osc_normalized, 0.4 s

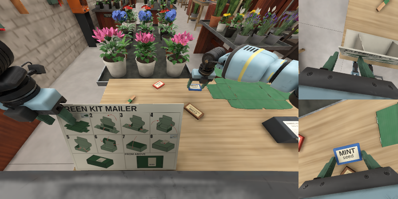R 654 -291 93, 17 -2 -98, -7 -100 0, 79. L 338 281 234, 1 0 -100, -1 -100 0, 60. Base. Head 0 50. Camera 186 0 518, 64 0 -77, 0 -100 0

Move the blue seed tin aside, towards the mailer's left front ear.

[-0.449, -0.248, -0.038, 0.009, -0.004, -0.065, -0.26, 0.000, 0.000, 0.000, 0.000, 0.000, 0.000, -0.09, 0.000, 0.000, 0.000, 0.000, 0.000]
